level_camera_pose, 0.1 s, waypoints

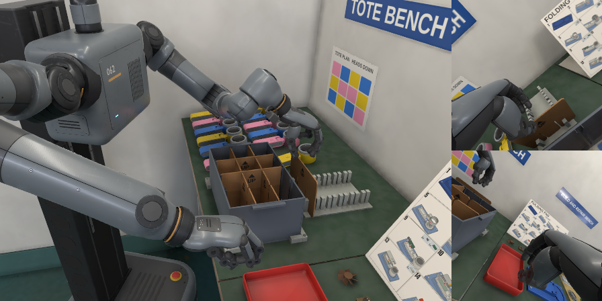R 22 491 444, 35 94 4, 93 -35 9, 18, tips 17 29 123, 25 64 124, 6 64 124, -13 41 66. L 204 455 777, 10 100 2, -98 10 -16, 26, tips 16 -25 124, 25 -68 125, 6 -68 124, -13 -40 67. Base. Camera 1403, 0 50 87, 100 1 0
R506623361535594504593465509018t500500500i500500500m500500500r500500500 L551614444510600502402510484026t500500500i500500500m500500500r500500500 B500500500

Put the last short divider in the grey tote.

R506623361534594504594466509019t500499500i500499500r500500499 L551619445510600502402510485020t501492499i500503499m500503499r500500499
